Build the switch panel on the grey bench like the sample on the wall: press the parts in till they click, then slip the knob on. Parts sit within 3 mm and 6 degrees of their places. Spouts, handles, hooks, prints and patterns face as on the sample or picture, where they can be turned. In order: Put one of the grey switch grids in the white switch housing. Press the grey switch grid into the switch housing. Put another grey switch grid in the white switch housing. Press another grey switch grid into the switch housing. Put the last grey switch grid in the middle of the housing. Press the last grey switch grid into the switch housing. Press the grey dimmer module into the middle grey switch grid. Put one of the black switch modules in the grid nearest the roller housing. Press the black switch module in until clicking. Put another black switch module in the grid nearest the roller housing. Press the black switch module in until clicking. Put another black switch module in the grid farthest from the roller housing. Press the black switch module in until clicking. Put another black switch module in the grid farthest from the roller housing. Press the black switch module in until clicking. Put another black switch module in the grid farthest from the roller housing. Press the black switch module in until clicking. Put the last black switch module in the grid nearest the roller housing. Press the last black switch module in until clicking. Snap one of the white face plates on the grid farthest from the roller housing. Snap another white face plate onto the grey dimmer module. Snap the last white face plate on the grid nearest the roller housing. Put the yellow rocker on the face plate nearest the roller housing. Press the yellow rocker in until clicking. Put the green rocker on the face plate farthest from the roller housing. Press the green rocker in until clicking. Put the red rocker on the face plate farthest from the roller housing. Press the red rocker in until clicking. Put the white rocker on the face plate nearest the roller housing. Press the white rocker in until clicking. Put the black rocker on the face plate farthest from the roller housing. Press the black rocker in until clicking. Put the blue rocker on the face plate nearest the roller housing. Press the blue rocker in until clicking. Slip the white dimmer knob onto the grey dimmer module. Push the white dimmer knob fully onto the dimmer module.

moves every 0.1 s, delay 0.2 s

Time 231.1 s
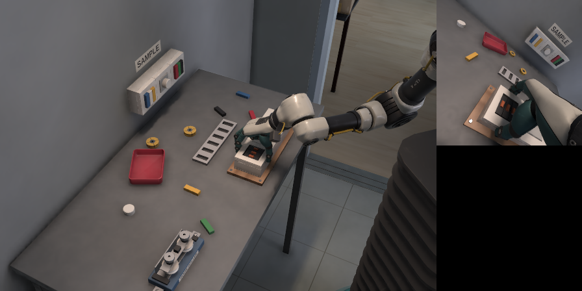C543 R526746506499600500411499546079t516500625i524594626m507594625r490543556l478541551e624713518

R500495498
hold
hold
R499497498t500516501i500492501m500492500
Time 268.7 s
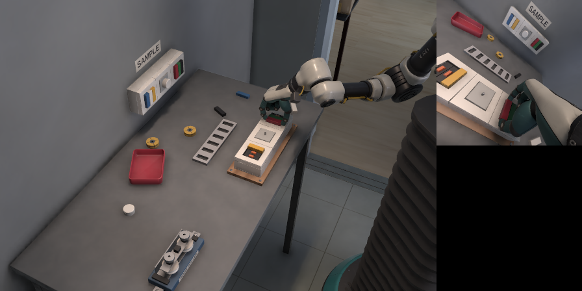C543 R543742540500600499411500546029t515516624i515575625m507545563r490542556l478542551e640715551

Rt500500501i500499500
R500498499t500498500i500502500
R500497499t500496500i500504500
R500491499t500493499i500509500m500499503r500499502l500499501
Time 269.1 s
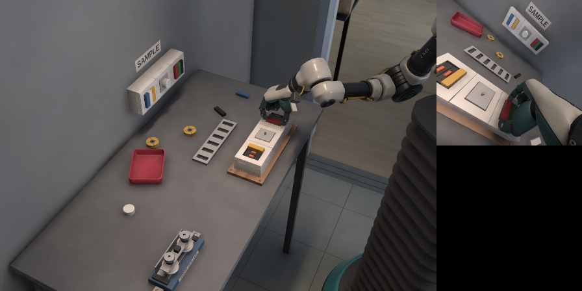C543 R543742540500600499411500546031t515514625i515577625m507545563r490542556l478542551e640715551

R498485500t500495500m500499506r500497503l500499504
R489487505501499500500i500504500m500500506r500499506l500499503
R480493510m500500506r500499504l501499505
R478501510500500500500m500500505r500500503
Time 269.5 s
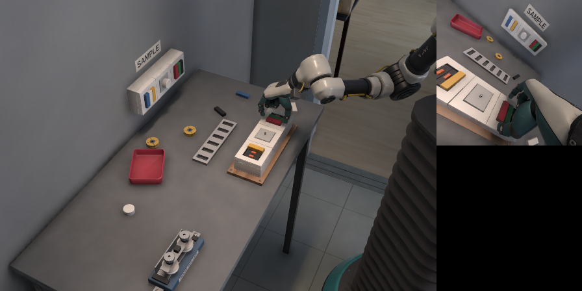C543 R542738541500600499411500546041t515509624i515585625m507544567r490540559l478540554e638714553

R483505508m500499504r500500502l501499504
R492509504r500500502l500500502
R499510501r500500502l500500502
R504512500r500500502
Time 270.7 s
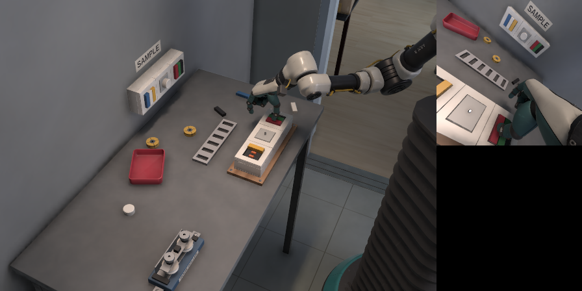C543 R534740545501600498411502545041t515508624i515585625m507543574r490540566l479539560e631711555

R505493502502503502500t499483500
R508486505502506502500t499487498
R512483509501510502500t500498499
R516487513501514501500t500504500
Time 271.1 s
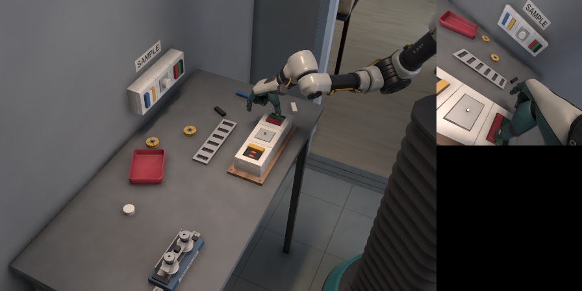C543 R535739546501600499412501548061t515494625i515596626m507543574r490540566l479539560e632711556

R517492516501516500500
R517496516500517500500t500503500
R516499516500517500500
R516501516500517500500
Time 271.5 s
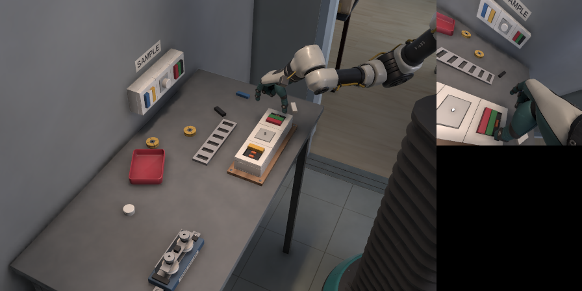C543 R542735552500600500423500564059t515496624i515596626m507543574r490540566l479539560e634709561

R516501516501516500500
R517503516501516500500
R517504516500517500500
R517506516500517499500
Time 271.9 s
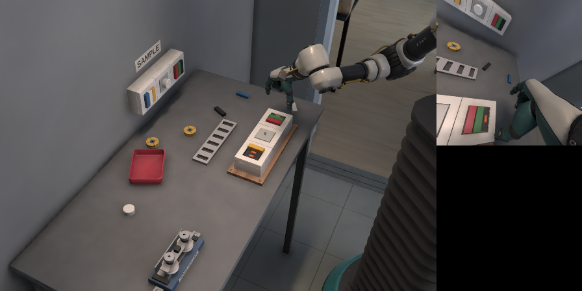C543 R548736559500600500441500580058t515497624i515596626m507543574r490540566l479539560e637706566

R516507516500516499500
R516508516500516499500
R516510516500516500500
R515512515500516500500
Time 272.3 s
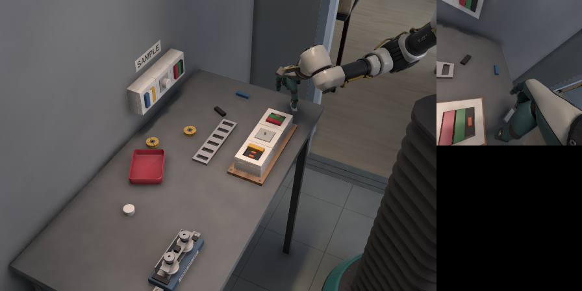C543 R556739567500600500464500593058t515497624i515596626m507543574r490540566l479539560e641701573

R515515515501516500500
R514519513500514500500
R511520509500510499500
R506518506500506499500
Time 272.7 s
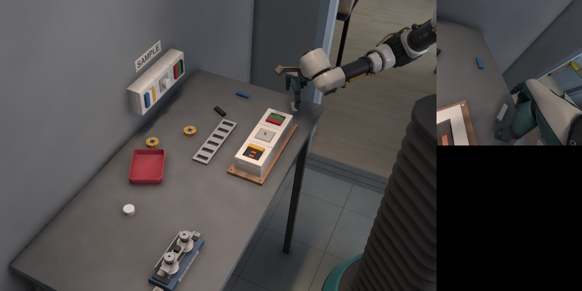C543 R562745573499600500483500599058t515497624i515596626m507543574r490540566l479539560e642700575

R502512502500503500500
hold
hold
hold
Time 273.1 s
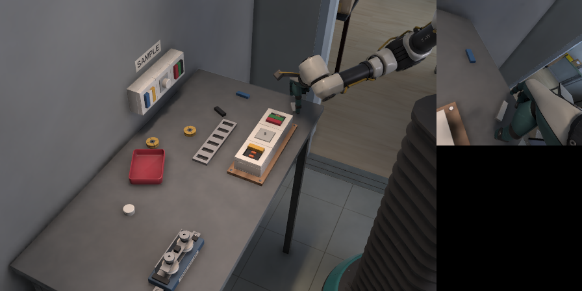C543 R564752576500600499491501600058t515497624i515596626m507543574r490540566l479539560e645702573

R499504499501501500500t500514500i500489500
R499509499
R500512499500501500500t500513500i500490500
R500511499t500512500i500489500
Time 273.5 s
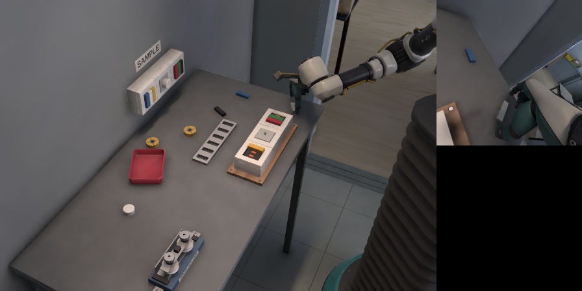C543 R564753576500600500492500600047t515504624i515590626m507543574r490540566l479539560e645703572

R501507499t500511500i500489500
Rt500510500i500489500
Rt500499500i500497500
Rt501502499i501493499m500500498r500500498l500500498
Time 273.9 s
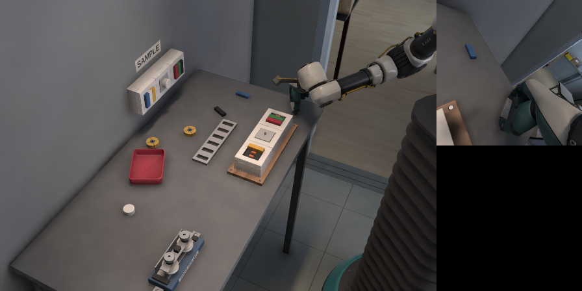C543 R564757576500600500493500600028t515518625i515579626m507543574r490540566l479539560e645705569

Rt501506499i501490499m500500497r500500497
R500500498i501491499m500500497r500500497l501500497
Rt500510499i501489499m500500497r500500497
Rm500500497r500500497l501501498
Ri501488499m500500497r500500497l500500498
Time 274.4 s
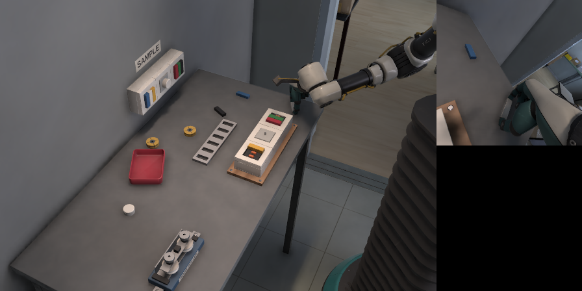C543 R564757576500600500493500600028t515518624i515578626m507543571r490540563l479539557e645706569

R499494497i501488498m500500497r500500497l500500498
R499483496500499500500m500500497l500500498
R495471491500497500500m500500497r500501497l500501498
R491465483500493500500
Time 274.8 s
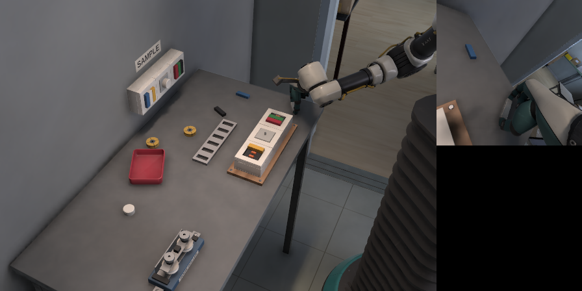C543 R564755575500600500493500600027t515518624i515577625m507543567r490540559l479540554e645705569

R487466475500490500500i501490499m500501498l500501498
R484471469500488499500
R483478466500487499500m500501499r499501499
R482483465500486500500
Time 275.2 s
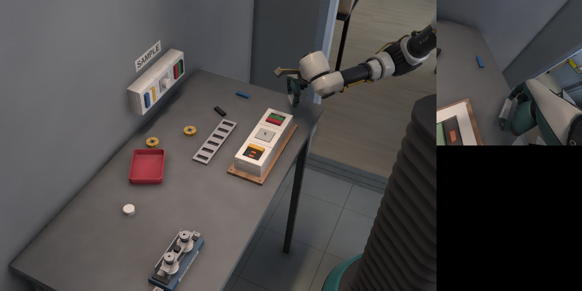C543 R560742568500600500482500598028t515518624i515577625m507544564r490541557l478541552e642704570

R482487465500486500500
R481489465500485500500t501511498r500502499l500501499
R482491465500485500500
R482492465500485500500
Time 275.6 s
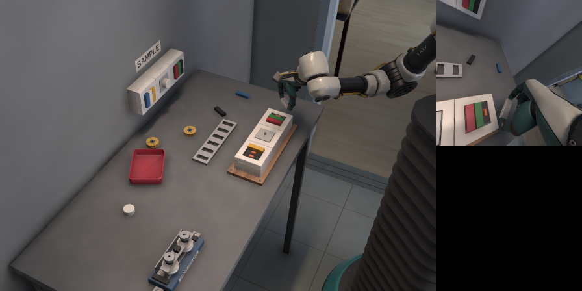C543 R553736554500600500463500593028t515518624i515577625m507544563r490542556l478541551e636713554

R482494465500486501500
R482495465500486501500
R483496465500486500500
R483497465500485500500
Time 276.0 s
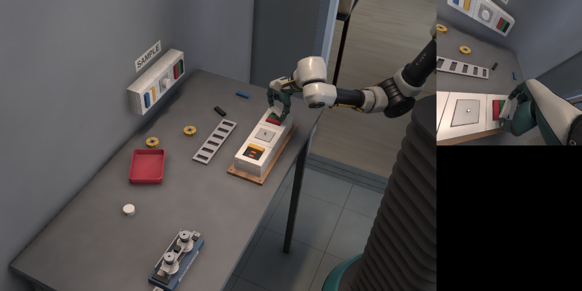C543 R545734540500600500444500583028t515518624i515577625m507544563r490543556l478542551e631718537

R482498465500485500500
R482499465500486501500
R482501464499486501500
R483502465499486500500
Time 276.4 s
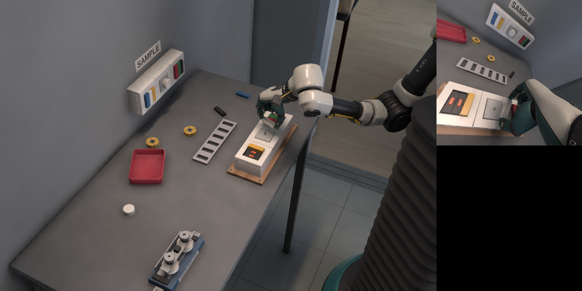C543 R537733526501600500428500569028t515518624i515577626m507544563r490543556l478542551e627719522

R483503466500486500500
R484505468500487501500
R487507473500489501500
R492507481500492500500
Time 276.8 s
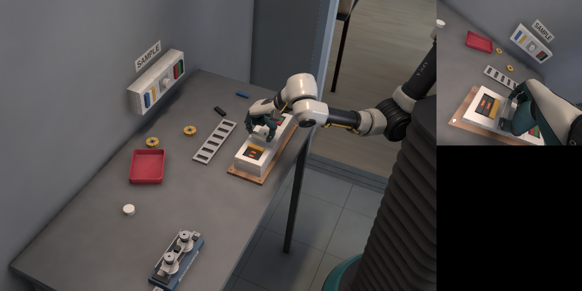C543 R529735512501600500416500554028t515518624i515577625m507544563r490543556l478542551e623717510

R496506490500496500500
hold
R501499499499500501500
hold
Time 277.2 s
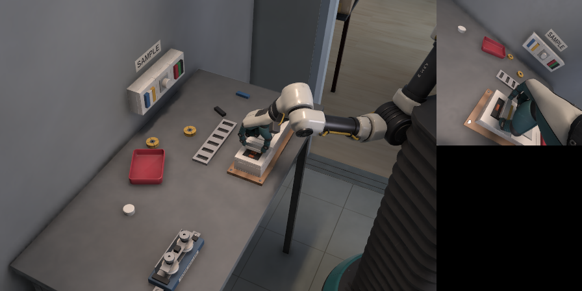C543 R526738505501600500411500545028t515518624i515577626m507544563r490543556l478542551e622716505

hold
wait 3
R502498500
hold
hold
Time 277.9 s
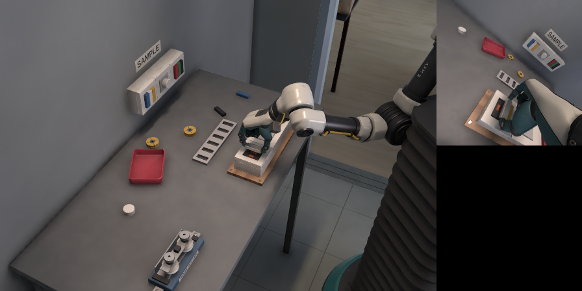C543 R526738505500600500411500545028t515518624i515577626m507544563r490543556l478542551e623716506

R501499500
hold
hold
R501498499
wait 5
R501502499501499500500
R501505499501498500500
R501508500
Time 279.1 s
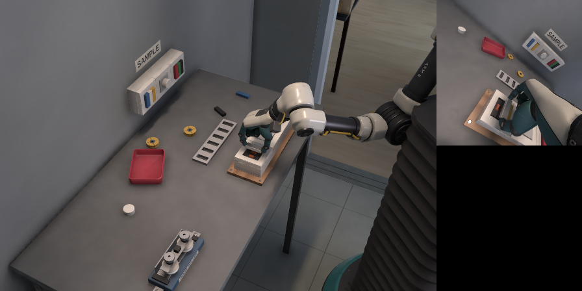C543 R526738505500600500411500545028t515518624i515577626m507544563r490543556l478542551e623717506

R501509502
R502506501
R502501500
hold
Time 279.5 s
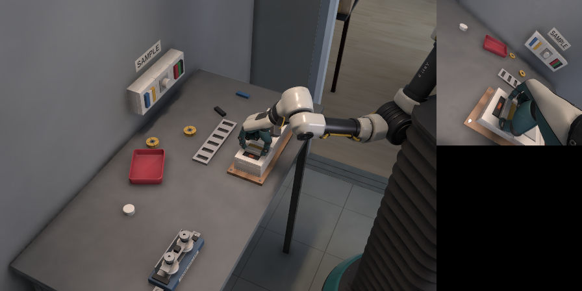C543 R526742506500600500410500544028t515518624i515577625m507544563r490543556l478542551e624717507

hold
R501499499t500505499i501494499
Rt500499500i500499500
R501498499t500498500i500502500
R501497499t500496500i500504500
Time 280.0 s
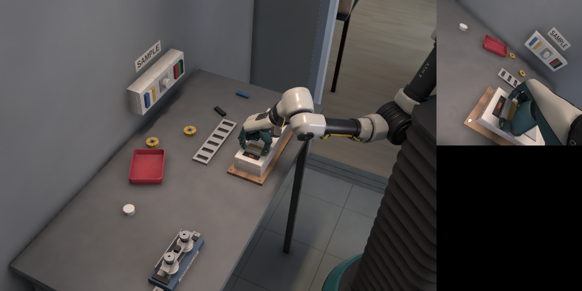C543 R526742506500600501410500544029t515518624i515578625m507544563r490543556l478542551e624717507

R500490500t500492500i500508500m500499503r500499502l500499501
R498484501500501500500m500500506r500496503l501497503
R489486505500502500500i500503500m500499507r500499505l500499504
R480494509m500500506r500499504l500499503
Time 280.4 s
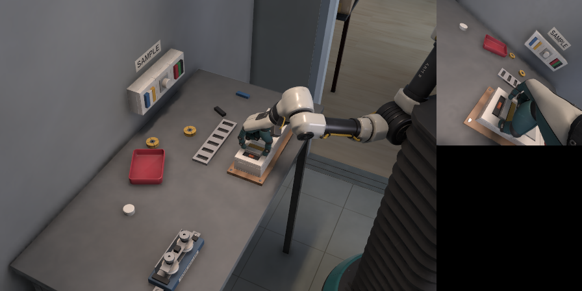C543 R526741506500600500410500544035t515513624i515582625m507544564r490543556l478542551e624717507

R478500511i500499500m500500505r500501505l501499506
R483505509
R492508505r500500503
R500510501r500500502
